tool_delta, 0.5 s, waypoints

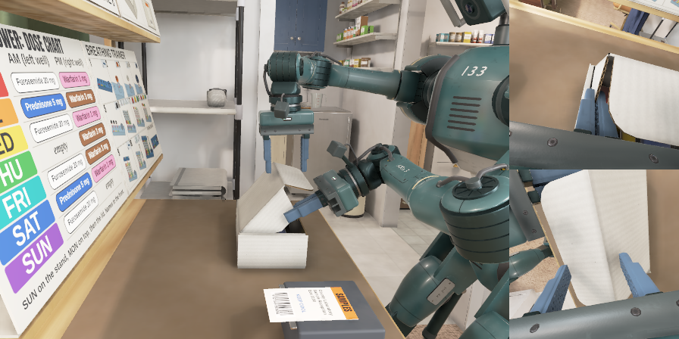R 75 197 822, 6 100 2, -100 6 -6, 66. L 80 268 717, -86 50 -6, -8 -2 100, 2. Base. Camera 387, 1 24 97, 100 -3 0

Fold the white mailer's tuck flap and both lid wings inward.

R499504511505501500497 L500500500500500500518 B500500500
